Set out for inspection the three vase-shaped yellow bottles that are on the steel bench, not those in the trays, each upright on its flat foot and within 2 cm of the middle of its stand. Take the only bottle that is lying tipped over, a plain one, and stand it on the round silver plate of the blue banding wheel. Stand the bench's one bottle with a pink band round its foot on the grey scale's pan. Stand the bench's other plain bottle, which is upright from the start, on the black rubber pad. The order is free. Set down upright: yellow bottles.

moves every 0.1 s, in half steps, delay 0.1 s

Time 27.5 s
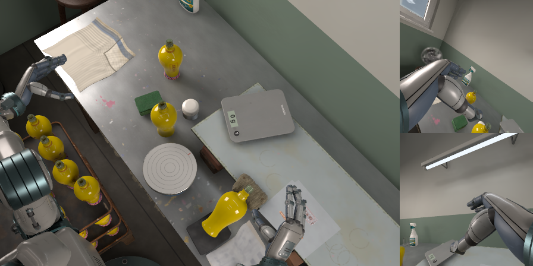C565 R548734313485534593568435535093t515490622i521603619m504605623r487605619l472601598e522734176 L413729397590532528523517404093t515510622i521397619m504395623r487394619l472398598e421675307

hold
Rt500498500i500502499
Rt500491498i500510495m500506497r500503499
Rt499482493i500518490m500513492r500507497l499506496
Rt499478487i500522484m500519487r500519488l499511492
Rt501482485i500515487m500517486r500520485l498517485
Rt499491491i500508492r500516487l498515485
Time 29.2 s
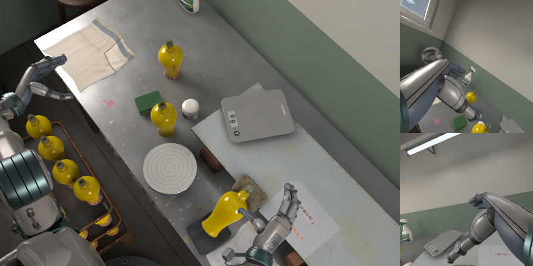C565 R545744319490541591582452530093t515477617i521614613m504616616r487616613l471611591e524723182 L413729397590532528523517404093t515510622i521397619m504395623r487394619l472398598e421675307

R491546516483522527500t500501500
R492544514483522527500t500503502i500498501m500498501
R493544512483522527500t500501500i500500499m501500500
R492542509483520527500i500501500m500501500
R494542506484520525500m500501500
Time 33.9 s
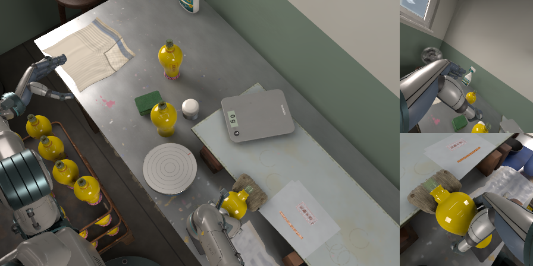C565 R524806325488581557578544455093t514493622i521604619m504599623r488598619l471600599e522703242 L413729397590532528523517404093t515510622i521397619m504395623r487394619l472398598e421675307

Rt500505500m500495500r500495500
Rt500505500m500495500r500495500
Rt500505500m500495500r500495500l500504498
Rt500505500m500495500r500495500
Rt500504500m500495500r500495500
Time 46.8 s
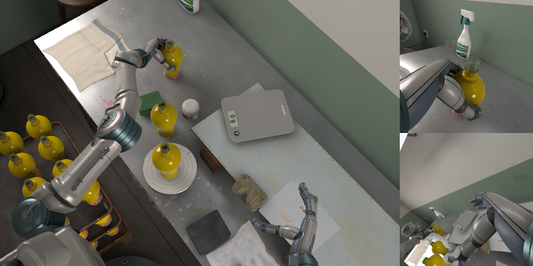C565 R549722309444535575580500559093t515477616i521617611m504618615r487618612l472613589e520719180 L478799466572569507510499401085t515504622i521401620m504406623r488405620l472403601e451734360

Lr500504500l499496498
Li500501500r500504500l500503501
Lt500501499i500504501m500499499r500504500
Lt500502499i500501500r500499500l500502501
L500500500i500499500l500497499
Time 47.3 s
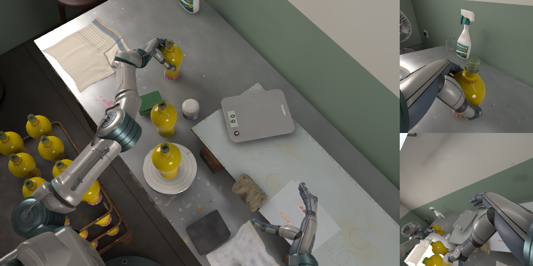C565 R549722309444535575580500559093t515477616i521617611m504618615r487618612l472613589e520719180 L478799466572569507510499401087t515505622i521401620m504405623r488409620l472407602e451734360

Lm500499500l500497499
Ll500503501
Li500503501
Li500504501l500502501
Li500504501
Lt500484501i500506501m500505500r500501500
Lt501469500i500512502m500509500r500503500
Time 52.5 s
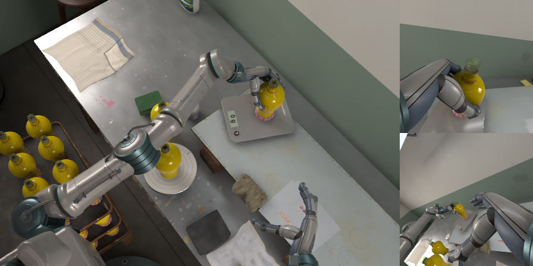C565 R549722310444535575580500559093t515477616i521617611m504618615r487618612l472613589e520719180 L558766405551570450431499428080t515501623i521404621m503407623r487409619l472408603e465730343

L498508499
L498508499
L498496499
L500496500
hold
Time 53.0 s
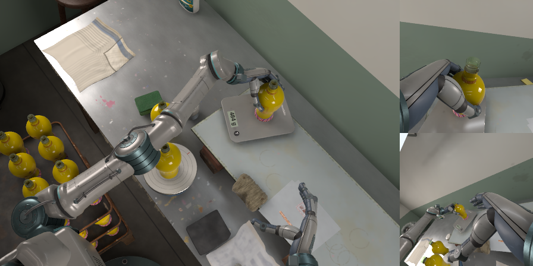C565 R549722309444535575580500559093t515477616i521617611m504618615r487618612l472613589e520719180 L558768405551570450431499428080t515501623i521404621m503407623r488409619l472408603e465730343

hold
hold
hold
L498498499t501471498i499515502m501508500r500502500l500501501
Lt500490501i500505501m500503500r500501500l500500501
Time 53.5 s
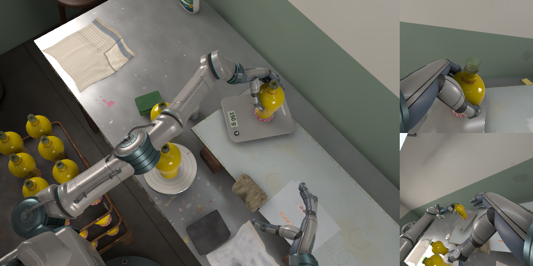C565 R549722310444535575580500559093t515477616i521617611m504618615r487618612l472613589e520719180 L558768405551570450431499428080t515501623i521404621m503407623r488409619l472408603e465730343

L498496499t500501500i500499499m500499500r500499500l500499499
L497496501t500503500i500497498m500497500r500497500l499494497
Lt501504500i500495497m500495500r500494500l500494497
L496496503t501515496i500481490m500478494r501479495l498481488
L491488508t501520493i500478488m501477491r500477492l498480485
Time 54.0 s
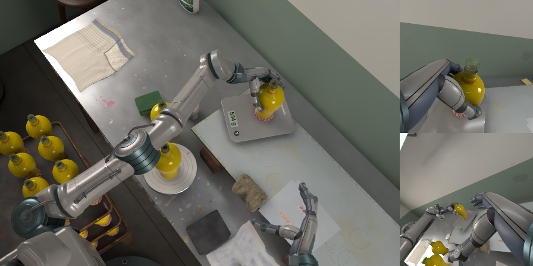C565 R549722309444535575580500559093t515477616i521617611m504618615r487618612l472613589e520719180 L558767405551570450431499428088t515505622i521401619m503403623r487406619l472404601e465730343

L482476520i500486493m501484493r500482493l499486489
L465458533t499507496i500497499m500494496r500491495l501497497
L446446543t499502498l501501500
L421456543m500500499l501501500
L404478536502498501500
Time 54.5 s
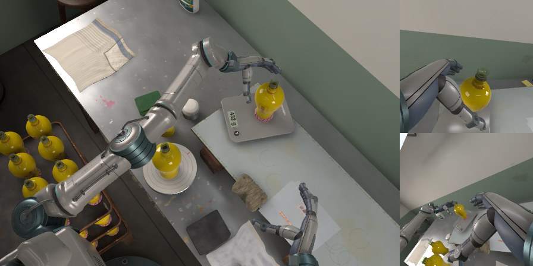C565 R549722309444535575580500559093t515477616i521617611m504618615r487618612l472613589e520719180 L551759412551570450431499428093t515524616i521383610m504381614r488381611l471386589e461727347

L395494523502496501500l501501501
L395500512502494501500
L391498505501494503500
L387496501503496504500
L388498499503496504500
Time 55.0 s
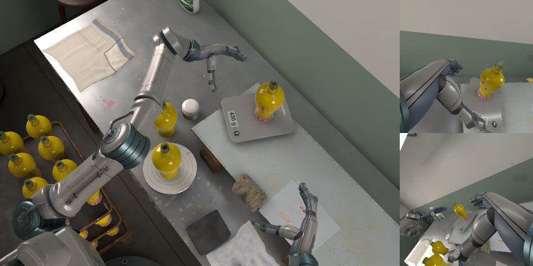C565 R549722309444535575580500559093t515477616i521617611m504618615r487618612l472613589e520719180 L523756418553571454434500424093t515524615i521383611m504381614r488380610l472387590e460714341

L389504497503494504500
L390514495503494504500
L391522494503496504500
L393530495501496503500l500499500
L395538496501494503500
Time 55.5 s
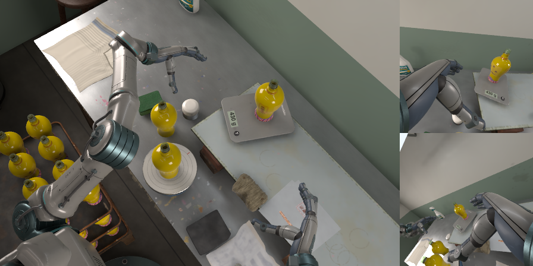C565 R549722309444535575580500559093t515477616i521617611m504618615r487618612l472613589e520719180 L493758418554573459439501421093t515524615i521383611m504381614r488380610l472388590e455703337

L398546493501494503500l500498499
L401552492503496504500
L409558490501496503500
L422564488501496503500
L452558487
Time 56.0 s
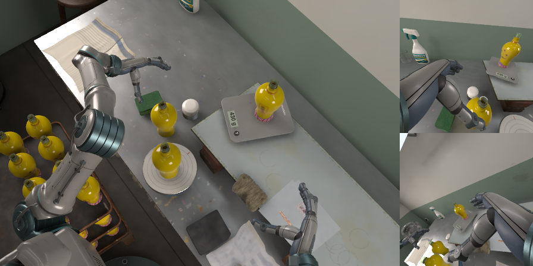C565 R549722309444535575580500559093t515477616i521617611m504618615r487618612l472613589e520719180 L466770416555575463443501418093t515524615i521383611m504381614r488380610l471386588e447700342

L480546486
L496526491
hold
hold
hold
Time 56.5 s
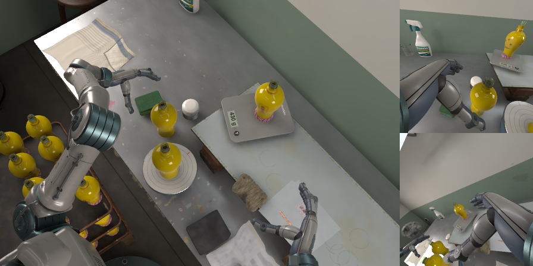C565 R549722309444535575580500559093t515477616i521617611m504618615r487618612l472613589e520719180 L460780413554575463443500418093t515524615i521383611m504381614r488380610l471386588e445701346

hold
L502500501
hold
L502500501
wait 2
L509512496t500495501i500505503m500504503r500504503l500505504
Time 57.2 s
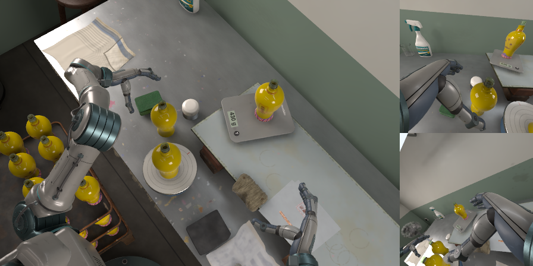C565 R549722309444535575580500559093t515477616i521617611m504618615r487618612l472613589e520719180 L460780413554575463443500418093t515524615i521383611m504381614r488380610l471386588e445701346

L519526490t500495502
L533542482t500496502m500504504r500504503
L542556475t500494502i500502501m500501500r500503502
L545562473t500499501i500500501m500501501
L543558473t500497501i500502501m500503501
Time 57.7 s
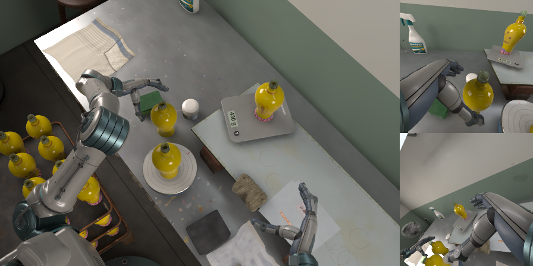C565 R549722309444535575580500559093t515477616i521617611m504618615r487618612l472613589e520719180 L467790409554575463443500418093t515517618i521388614m504385617r488386614l472391592e449705345

L533546477t500489503i500506502m500505502
L522532485t500501499i501500500m500500501l500500501
L511514492m500498499
Lt500507498
L500500500
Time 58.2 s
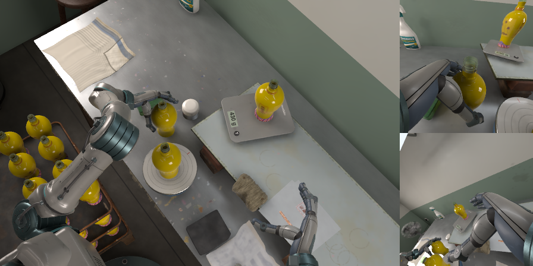C565 R549722309444535575580500559093t515477616i521617611m504618615r487618612l472613589e520719180 L474799405554575463443500418093t515516618i522389615m504387618r488386614l472391593e454709344

hold
Lt500497502i500505503m500504503r500504503l500504503
Lt500494503
Li500505503m500505503r500505503l500507505
Li500505503m500505503r500507503l500507504
Li500505502m500505502r500507502
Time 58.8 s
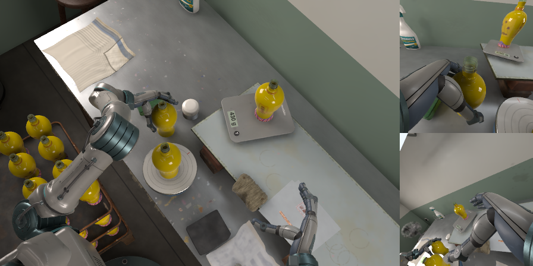C565 R549722309444535575580500559093t515477616i521617611m504618615r487618612l472613589e520719180 L474799405554575463443500418093t515513620i522393617m504390621r488390617l472396597e454709344

Li500505502m500505502
Lt500497501m500505500r500505500l500499500
Lt500497501m500505500r500505500
Lt500496501i500503501m500505500r500505500l500496497
Li500504501m500505500r500505500
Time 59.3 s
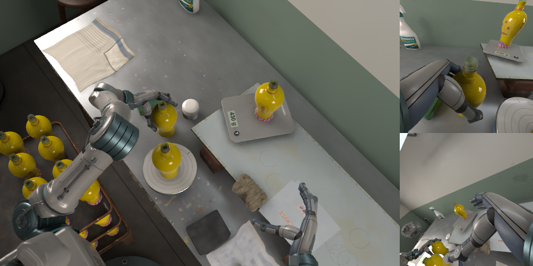C565 R549722309444535575580500559093t515477616i521617611m504618615r487618612l472613589e520719180 L474799405554575463443500418093t515510622i522399620m504399623r488400620l472399599e454709344

Lt500494500i499500500m500505500r500504500
Lm500505500r500504500
Lt501500500m500505500r499504500
Lt500502500m500505500r499504500
Lt500485501i500507502m500503500r499500500l500502501
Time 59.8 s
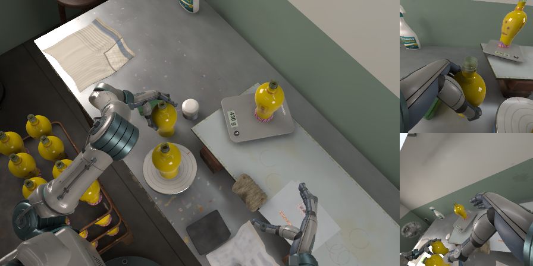C565 R549722309444535575580500559093t515477616i521617611m504618615r487618612l472613589e520719180 L474799405554575463443500418088t515505622i521399620m504405623r488407620l472396597e454709344

Lt501467499i500514503m500506500r500499500l500503502
Lt502456496i500519503m500510500
Lm500511500
Lt502459495i499520503m500514500r500501500
Ll500501501
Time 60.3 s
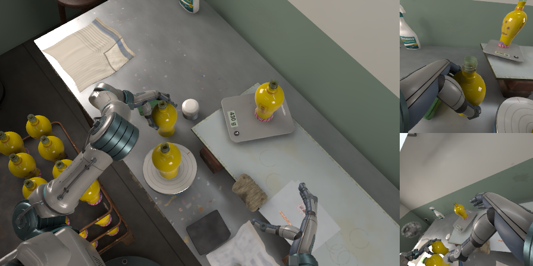C565 R549722309444535575580500559093t515477616i521617611m504618615r487618612l472613589e520719180 L474799405554575463443500418083t515502622i521402621m504406623r487408620l472399599e454709344

hold
L500498500
R500490500e500490500 L500490500i499521503m501514499l500502501e500490500
R500476500e500476500 L500476500e500476500
R498460499e500462500 L500458500500500500500e499460497
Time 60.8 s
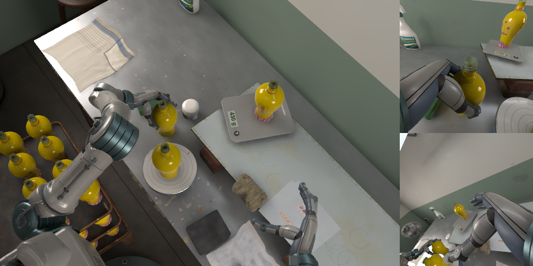C565 R549721310444535575580500559093t515477616i521617611m504618615r487618612l472613589e520718180 L474799405554575463443500418083t514501623i521401620m503405623r487409620l472401600e454708344

R499448497e499454502 L497442501l500498499e498450495
R499446497e499452502 L497442501e498450495
R498454499e500456500 L500450500e499454497
R500460500e500458500 L501458498l500501501e501458498
R500464500e500460500 L500460500e500460500
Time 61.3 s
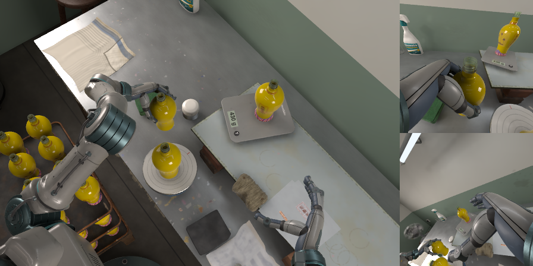C565 R549709309444535575580500559093t515477616i521617611m504618615r487618612l472613589e520707180 L474786405554575463443500418082t514501623i521402621m503406623r487409620l472400599e454697343

R500466500e501464498 L500464500e501462503
R498476499e503470499 L500474500l500502501e502468505
hold
R501500498
hold
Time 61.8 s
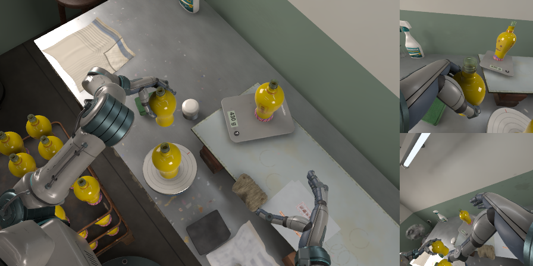C565 R549702310444535575580500560093t515477616i521617611m504618615r487618612l472613589e520698180 L474779405554575463443500418082t514501623i521402621m503406623r487409620l472402601e454689344

hold
L498494499t504460495i499520503l500497498
L499488497
L504470497
L518452492l500497498
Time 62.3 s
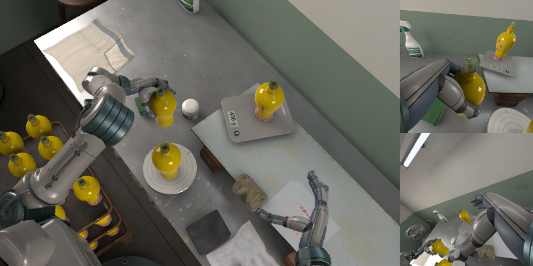C565 R549702310444535575580500559093t515477616i521617611m504618615r487618612l472613589e520698180 L474778405554575463443500418083t514501623i521401621m503406623r487409620l472400599e454688344

L542436478
L564432465e517466429
L580438456500504500500e498454435
L586452450500508500500e477448451
L587462443500510500500e467450461
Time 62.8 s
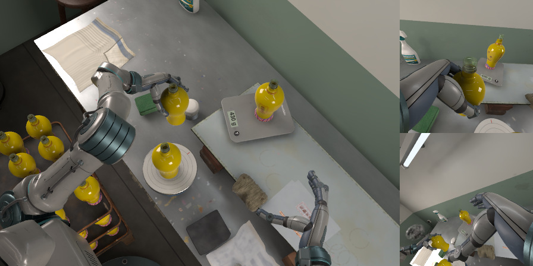C565 R549702309444535575580500559093t515477616i521617611m504618615r487618612l472613589e520698180 L487764398554576462443500418083t514501623i521401621m503406623r487409620l472398597e456680330

L583472439500512500500e464456470
L582478432500514500500e462462481
L579482425498516499500e462466490
L572488417500516500500e468474491
L564496412500516500500e473480491
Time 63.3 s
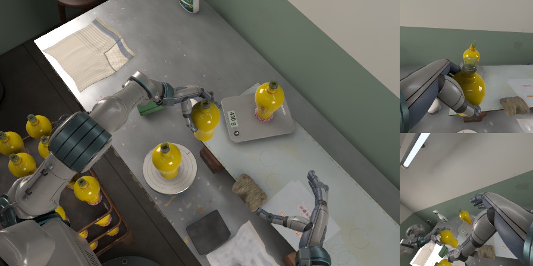C565 R549702310444535575580500560093t515477616i521617611m504618615r487618612l472613589e520698180 L507758383549576457435500424083t515501623i521401621m503406623r487409620l472398597e447668323

L551504405500516500500e485486487
L540512401501516498500e483488493
L526520397501516498500e489492491
L515526396498516499500e493494492
L502534398500514500500e494496499
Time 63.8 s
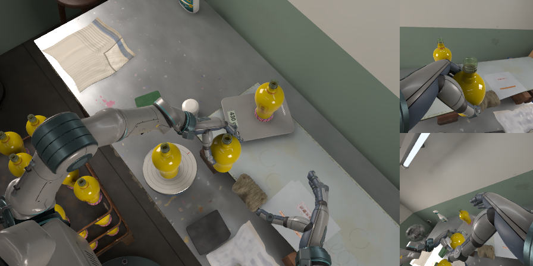C565 R549702310444535575580500559093t515477616i521617611m504618615r487618612l472613589e520698180 L522760354542576450423500436083t515501623i521402621m503406623r487409620l472397597e442665320

L493542402500514500500i498521503m502514500e504502497
L483548408500514500500e507506504
L476556408500514500500e516512504
L470562414500514500500e522518515
L469568425500512500500e528526523
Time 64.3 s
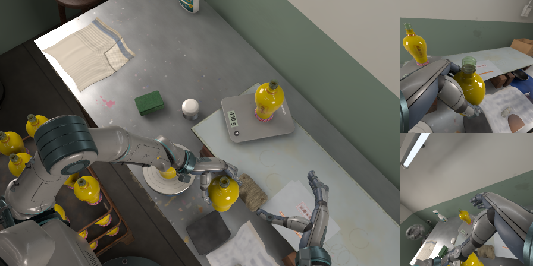C565 R549702309444535575580500559093t515477616i521617611m504618615r487618612l472613589e520698180 L519773328535576445415500447083t515501623i520402621m504406623r487409620l472397597e444665319

L469572437e535536527
L473570450e542542519
L482556471500502500500e535540524
L491538488e518530529
L497516496e505516519
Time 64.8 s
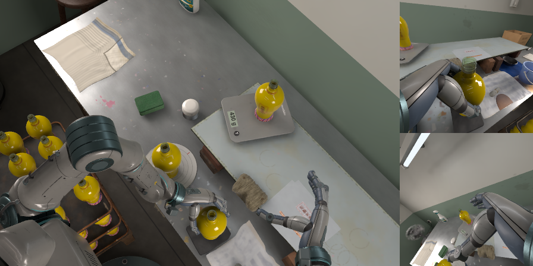C565 R549702309444535575580500559093t515477616i521617611m504618615r487618612l472613589e520698180 L512791312532576443412501452083t515501623i520402621m504406623r487409620l472398597e453675324

L500502500
hold
hold
L500500500497500501500
L499504502494500503500
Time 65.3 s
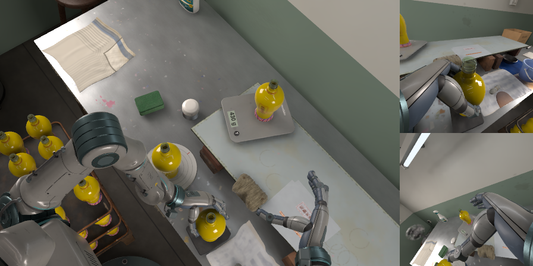C565 R549702309444535575580500559093t515477616i521617611m504618615r487618612l472613589e520698180 L511793312532576443412500452083t515501623i520402621m504406623r487409620l472398597e454677327

L499508502492500502500
L497510501495500502500t502460495
L497510501
L499508502
L500510500
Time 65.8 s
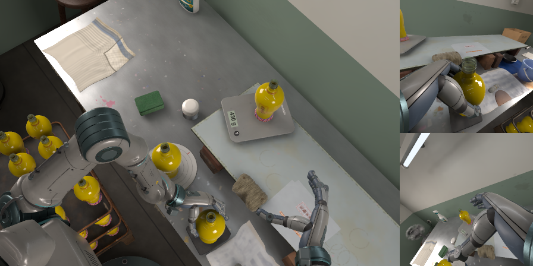C565 R549702310444535575580500559093t515477616i521617611m504618615r487618612l472613589e520698180 L511796312530573439412497452082t514501623i520402621m503406623r487409620l472398597e455679331

L500496500
L497494501
hold
hold
hold
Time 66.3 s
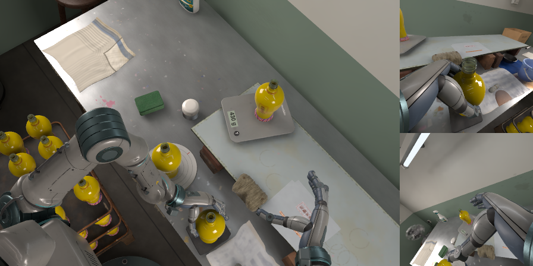C565 R549702310444535575580500559093t515477616i521617611m504618615r487618612l472613589e520698180 L511796312531573439412497452082t514501623i520402621m504406623r487409620l472398597e455679331

hold
L500500500t502472499i499514503m502510500
L500498500t501492500i500504501m501503500
Lt500501500i500499500m500499500r500499500l500499499
L499496502t500503500i500497499m500496500r500496500l500496498
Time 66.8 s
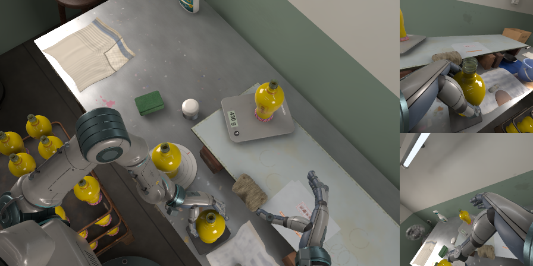C565 R549702309444535575580500559093t515477616i521617611m504618615r487618612l472613589e520698180 L511796312530573439412497452084t514502623i521402621m504406623r487409620l472398597e455679331

L499496502t501504500i500495498m500493500r500493500l500494496
L498496503t501515495i500484491m500480493r500479494l499488490
L497488505t501518494m500484494r500480493l498489489
L495476509t501513494m500487493r500484493l500495495
L491452516t498505497l501501501
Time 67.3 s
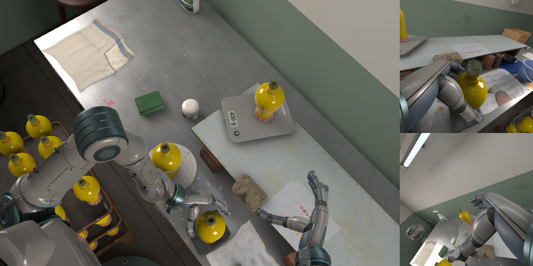C565 R549702309444535575580500559093t515477616i521617611m504618615r487618612l472613589e520698180 L511794313531573439412497452093t515517619i521388614m504388618r487390615l471385588e454678331

L487432523t500501498i500499499m500497498l501503503
L493420528502504501500
L501416531503506499500l500501501e415452507
L509414517505510498500e418458499
L513416501507510499500
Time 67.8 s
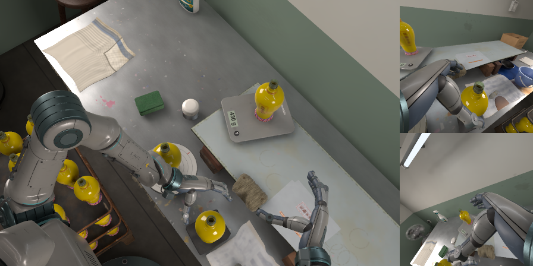C565 R549702309444535575580500559093t515477616i521617611m504618615r487618612l472613589e520698180 L510776319530574440411498454093t514522616i521384611m504382615r487383612l472386589e436666333

L510432494506508501500
L503454495503506499500
L501476498
hold
hold
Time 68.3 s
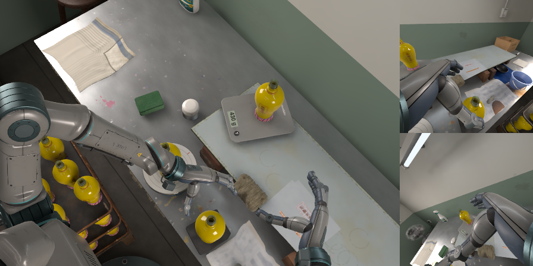C565 R549702309444535575580500559093t515477616i521617611m504618615r487618612l472613589e520698180 L511761319526577441409500459093t514522616i521384611m504382615r487383612l471387589e421660333

hold
hold
hold
L498500499
hold
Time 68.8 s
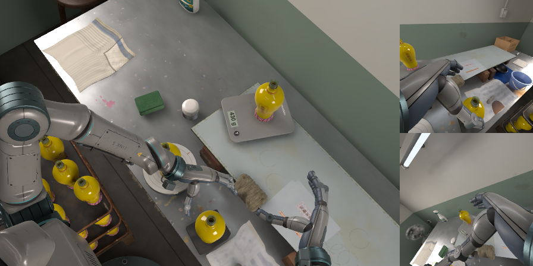C565 R549702309444535575580500559093t515477616i521617611m504618615r487618612l472613589e520698180 L511761319526576441409500459093t514522616i521384611m504382615r487383612l471387589e421660333

hold
hold
L503494515
L507484532
L514474552497500501500e480508528
L519466568496500500500e491502511
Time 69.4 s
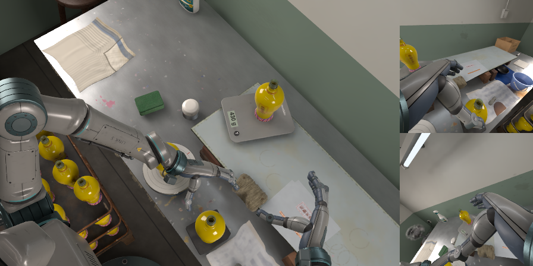C565 R549702309444535575580500559093t515477616i521617611m504618615r487618612l472613589e520698180 L512759323526576441409500459093t514522616i521384611m504382615r487383612l471387589e419661336

L522460579497500498500e507498495
L522456579497500498500
L524456580497500498500
L523458582497500498500
L521460581495500497500
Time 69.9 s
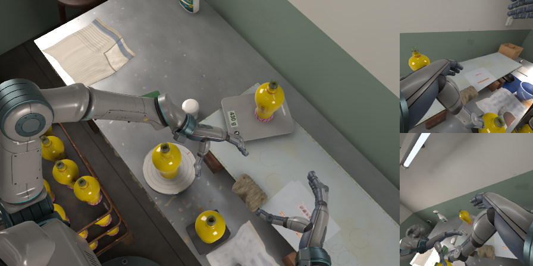C565 R549702309444535575580500559093t515477616i521617611m504618615r487618612l472613589e520698180 L519747344527573438409500459093t514522616i521384611m504382615r487383612l471387589e422661335

L521462574
L516470557497500498500e514514515
L512480536e507510516
L506490517
L502496505
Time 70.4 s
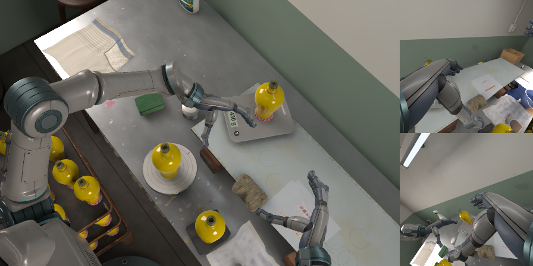C565 R549702309444535575580500559093t515477616i521617611m504618615r487618612l472613589e520698180 L523739359528571435409499460093t514522616i521384611m504382615r487383612l471387589e427664338

hold
hold
hold
hold
hold
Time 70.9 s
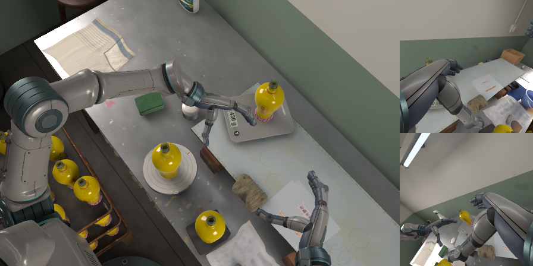C565 R549702309444535575580500559093t515477616i521617611m504618615r487618612l472613589e520698180 L523739360528571436409500459093t514522616i521384611m504382615r487383612l471387589e427664338

hold
hold
hold
hold
hold
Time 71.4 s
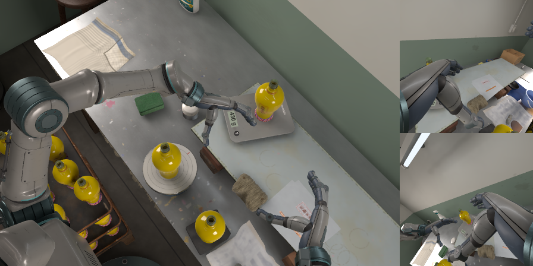C565 R549702309444535575580500559093t515477616i521617611m504618615r487618612l472613589e520698180 L523739360528571436409500459093t514522616i521384611m504382615r487383612l471387589e427664338

done
